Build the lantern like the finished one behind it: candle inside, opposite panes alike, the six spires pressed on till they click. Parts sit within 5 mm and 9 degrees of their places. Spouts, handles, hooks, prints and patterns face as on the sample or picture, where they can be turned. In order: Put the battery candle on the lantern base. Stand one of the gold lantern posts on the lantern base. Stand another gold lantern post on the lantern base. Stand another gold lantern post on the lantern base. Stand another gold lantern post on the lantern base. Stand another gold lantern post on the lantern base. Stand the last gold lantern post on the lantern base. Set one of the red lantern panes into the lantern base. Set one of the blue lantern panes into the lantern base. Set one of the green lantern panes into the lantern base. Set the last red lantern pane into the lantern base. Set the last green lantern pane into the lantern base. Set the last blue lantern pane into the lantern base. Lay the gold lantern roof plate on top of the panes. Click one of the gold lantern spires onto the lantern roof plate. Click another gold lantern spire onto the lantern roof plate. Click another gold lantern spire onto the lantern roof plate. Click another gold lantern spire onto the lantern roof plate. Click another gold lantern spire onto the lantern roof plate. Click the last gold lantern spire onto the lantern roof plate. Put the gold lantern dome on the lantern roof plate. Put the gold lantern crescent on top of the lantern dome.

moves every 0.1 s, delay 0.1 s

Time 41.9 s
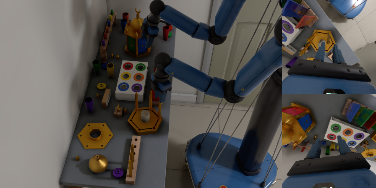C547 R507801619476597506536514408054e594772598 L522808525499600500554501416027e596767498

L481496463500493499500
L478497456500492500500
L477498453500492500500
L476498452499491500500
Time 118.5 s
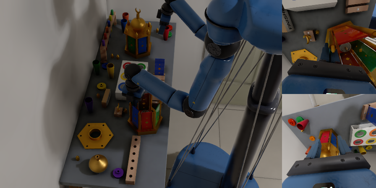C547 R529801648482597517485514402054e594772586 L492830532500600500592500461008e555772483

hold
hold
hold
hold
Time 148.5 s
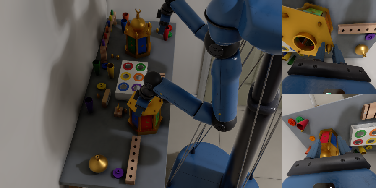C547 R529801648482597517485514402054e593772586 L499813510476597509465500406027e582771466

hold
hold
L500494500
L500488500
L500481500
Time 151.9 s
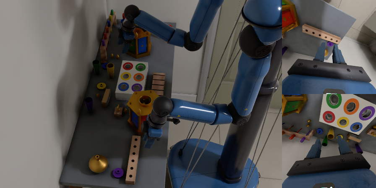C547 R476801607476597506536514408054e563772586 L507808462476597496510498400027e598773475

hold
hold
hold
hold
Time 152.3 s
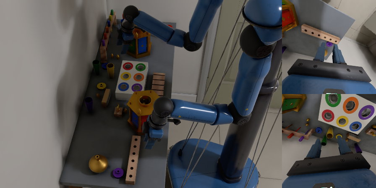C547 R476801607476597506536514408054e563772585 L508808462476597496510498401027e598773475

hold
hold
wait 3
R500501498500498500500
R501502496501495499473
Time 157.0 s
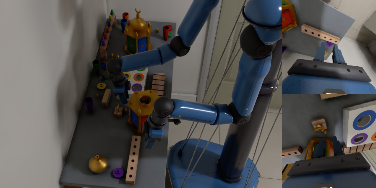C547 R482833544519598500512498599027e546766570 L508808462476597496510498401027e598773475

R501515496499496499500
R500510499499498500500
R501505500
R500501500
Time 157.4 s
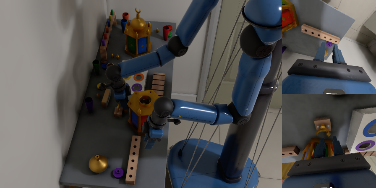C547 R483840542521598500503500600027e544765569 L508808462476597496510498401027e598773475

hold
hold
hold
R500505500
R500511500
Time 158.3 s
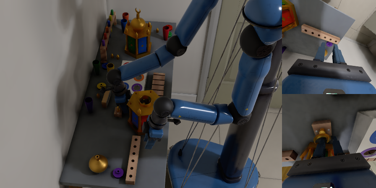C547 R483848542521598499503500600027e542764568 L508808462476597496510498401027e598773475

hold
R500501500
R500500500500500500473
hold
hold
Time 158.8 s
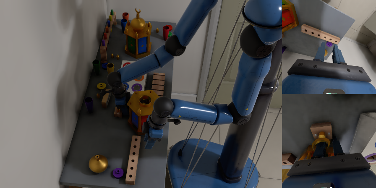C547 R483850542521598499503500600027e541764568 L508808462476597496510498401027e598773475

hold
hold
hold
hold
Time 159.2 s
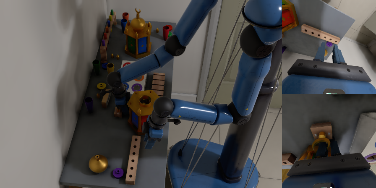C547 R483850542521598499503500600016e541764568 L508808462476597496510498401027e598773475

hold
R500493500
R500485501500501500500
R499476502500502500500
R498467502500505499500
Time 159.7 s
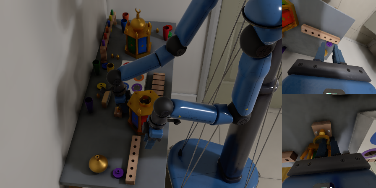C547 R483846542520598499504500600016e542764568 L508808462476597496510498401027e598773475

R496457502499509499500
R495451501499513499500
R499450494499517500500
R504453487500519501500
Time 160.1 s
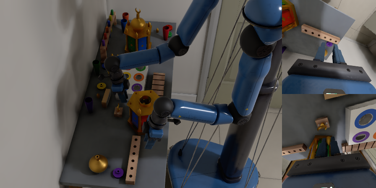C547 R481824542519598494524502597016e545766571 L508808462476597496510498401027e598773475

R511461482500518501500
R516470479500518502500
R520479477500519501500
R523485477499519500500
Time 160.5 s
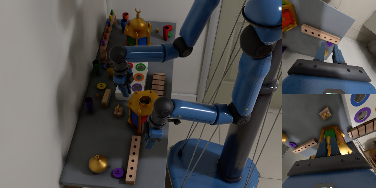C547 R486811534514598490547502588016e549768570 L508808462476597496510498401027e598773475

R525488478499519500500
R527490478499519500500
R529492478499519500500
R530494478500519499500
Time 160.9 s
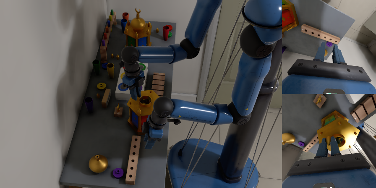C547 R497806524510598485571504571016e557770570 L508808462476597496510498401027e598773475

R529495478500518498500
R529496479499518498500
R526497482499517498500
R523499485500514498500
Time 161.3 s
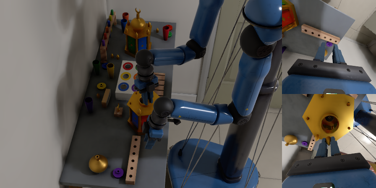C547 R512803514507598482589502546016e566772572 L508808462476597496510498401027e598773475

R517505488500511498500
R511511492499507498500
R506511496499503499500
R502509499500501500500
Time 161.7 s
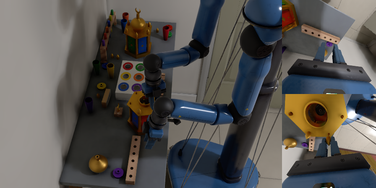C547 R517807510507598481594500535016e569772573 L508808462476597496510498401027e598773475

R500506500
hold
hold
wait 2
R500501500
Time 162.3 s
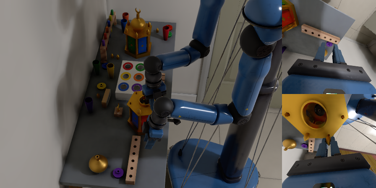C547 R517809510507598481594500535016e570772574 L508808462476597496510498401027e598773475

R500503500
R500505500
R500507500
R500508500
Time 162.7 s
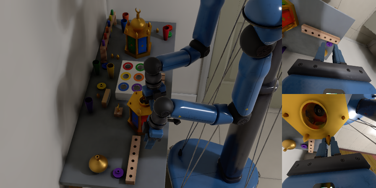C547 R517811510507598481594500535016e570772574 L508808462476597496510498401027e598773475

R501508501
R501507501
R500507501
R500510501
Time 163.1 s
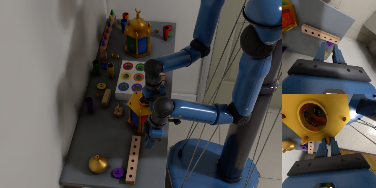C547 R517813510507598480594501535016e570772574 L508808462476597496510498401027e598773475

R500511501
R501511502
hold
hold
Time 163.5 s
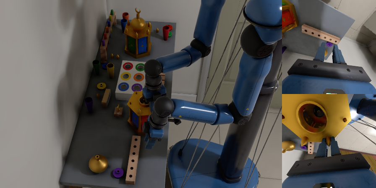C547 R517814510506598480594501535016e571772575 L508808462476597496510498401027e598773475

R500505500
R500501500501500499511
hold
R500501500500500500500
hold
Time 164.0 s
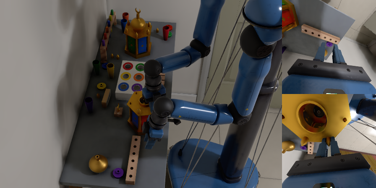C547 R517814510507598481594500535016e570772574 L508808462476597496510498401027e598773475

R501500500
hold
hold
hold
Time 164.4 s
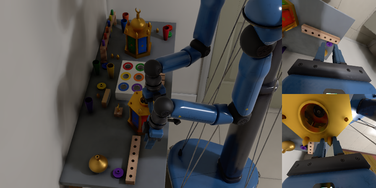C547 R517814510507598481594500535026e571772574 L508808462476597496510498401027e598773475

R500494500
R500487500
R500480500
R499476501500501500500
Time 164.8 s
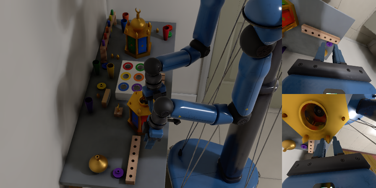C547 R517808510507598481594500535027e570772574 L508808462476597496510498401027e598773475

R495480503501504500500
R490488508502507499500
R483495513502511499500
R477500517502515499504
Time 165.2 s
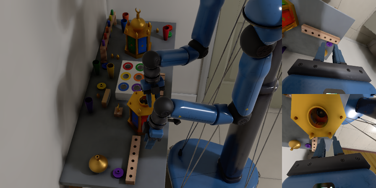C547 R514802513506598482596499527027e568772572 L508808462476597496510498401027e598773475

R475504521503517499500
R474506522503517499500
R473506521502518500500
R473506521502518500500
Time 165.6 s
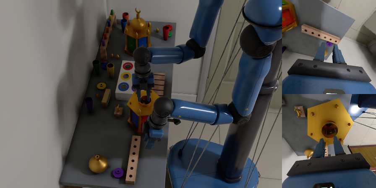C547 R501805523503599484600497498031e564771572 L508808462476597496510498401027e598773475

R473507521503518500500
R473508521503518500500
R474509520502518501500
R475510520501518501500
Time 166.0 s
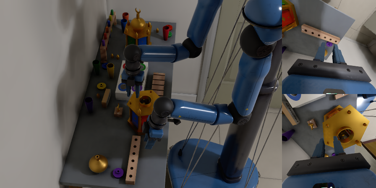C547 R489808532499599487596497471031e560771573 L508808462476597496510498401027e598773475

R474512521501518501500
R474512521502518501500
R475512520502518501500
R475512520501518501500
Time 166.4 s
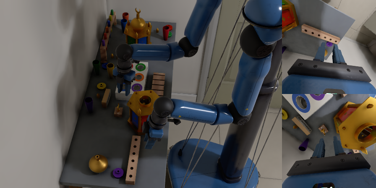C547 R479813540496599490586499448031e556770573 L508808462476597496510498401027e598773475

R474512520500518501500
R475513520500518501500
R475514520500518502500
R475515520500518502500
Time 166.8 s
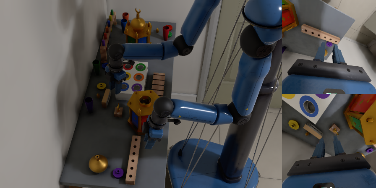C547 R468819549492599492568499427031e550768574 L508808462476597496510498401027e598773475

R474515520500518502500
R474515521500518502500
R474514520500518502500
R475515520500518502500
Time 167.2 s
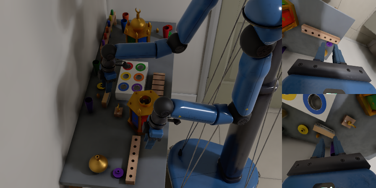C547 R456826558488599494545501411031e543766575 L508808462476597496510498401027e598773475

R476516519499517502500
R478517517499516502500
R483520513499512502500
R489521509500508502500
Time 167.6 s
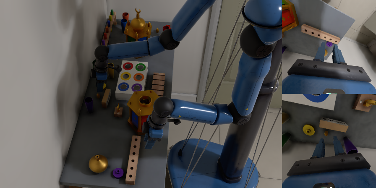C547 R446834566484599497521500402031e534762577 L508808462476597496510498401027e598773475

R495517505
R499510501500501501500
R500504500
R500501500
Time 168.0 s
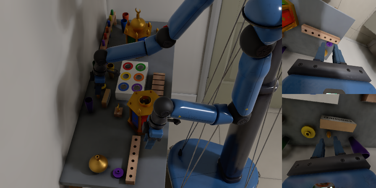C547 R444840568483598497516500401031e530759577 L508808462476597496510498401027e598773475

hold
hold
hold
R501505500
R502511500
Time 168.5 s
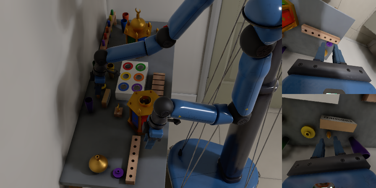C547 R444841568482598497516500401031e530759577 L508808462476597496510498401027e598773475

R501516500
R501520500
R501517500
R500510500
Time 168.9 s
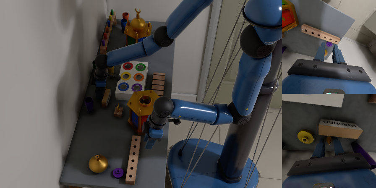C547 R445849568483598497516500401031e528757577 L508808462476597496510498401027e598773475

hold
hold
R500499500500500500469
hold
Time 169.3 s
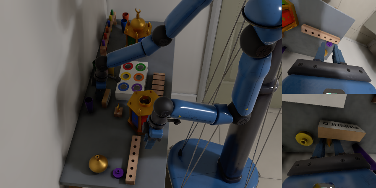C547 R445850568483598497516500401031e526756576 L508808462476597496510498401027e598773475

hold
hold
hold
hold
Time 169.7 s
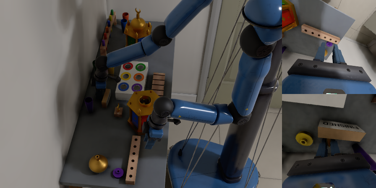C547 R444850568483598497516500401016e526756576 L508808462476597496510498401027e598773475

hold
hold
R500493500
R501485499
R504476495
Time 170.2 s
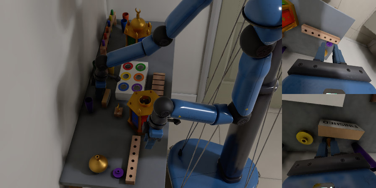C547 R444848568482598497516500401015e526757577 L508808462476597496510498401027e598773475

R508468490
R515465482
R523467474
R530470469
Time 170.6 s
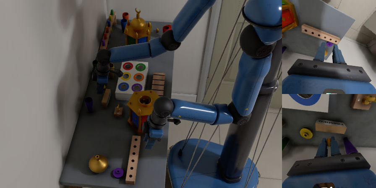C547 R451832560482598498516500401015e539764575 L508808462476597496510498401027e598773475

R533471467
R534472467
R535473467
R535474467
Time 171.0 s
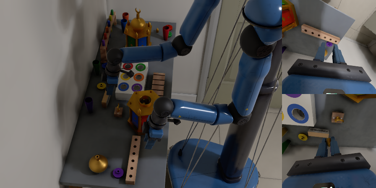C547 R465820546482598498516501401015e551769573 L508808462476597496510498401027e598773475

R535474467
R534475467
R533477468
R529480472
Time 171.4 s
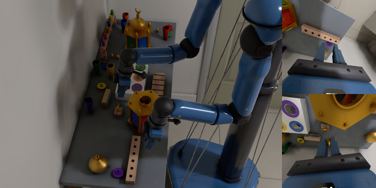C547 R480809532482598498516501401015e559770571 L508808462476597496510498401027e598773475

R524485477
R517495483
R511504489
R505509495
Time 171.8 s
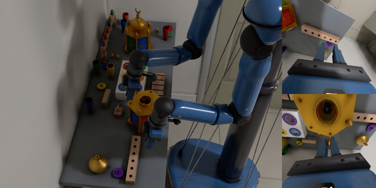C547 R488805524482598498516501401015e561770570 L508808462476597496510498401027e598773475

R501509499
R500506500
hold
hold
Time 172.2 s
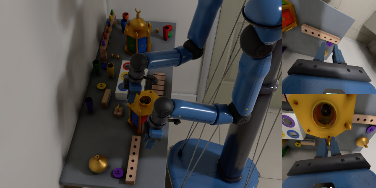C547 R488808524483598497516500401015e562771570 L508808462476597496510498401027e598773475

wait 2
R500501500
R500503500
R501505500
R501507500
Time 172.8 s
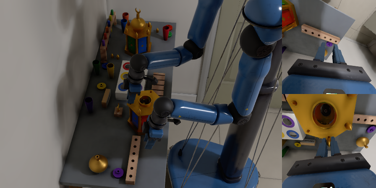C547 R488809524483598497516500401015e562771570 L508808462476597496510498401027e598773475

R500509500
R500508500
R500507500
R501507500
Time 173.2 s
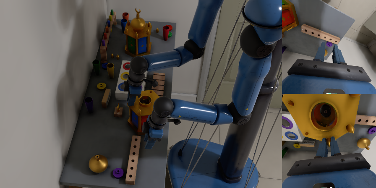C547 R488813523482598497516500401015e563771570 L508808462476597496510498401027e598773475

R501510501
R501513502
hold
hold
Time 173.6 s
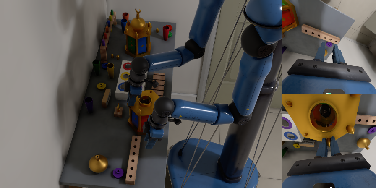C547 R489813523481598497516500401016e563771571 L508808462476597496510498401027e598773475

hold
hold
R500505501
R500501500500500499511
hold
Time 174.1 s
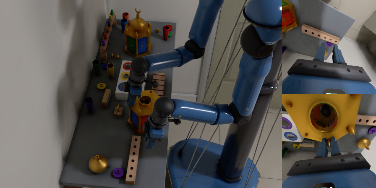C547 R489814524482598497516500401015e563771571 L508808462476597496510498401027e598773475

hold
hold
R501500500
hold
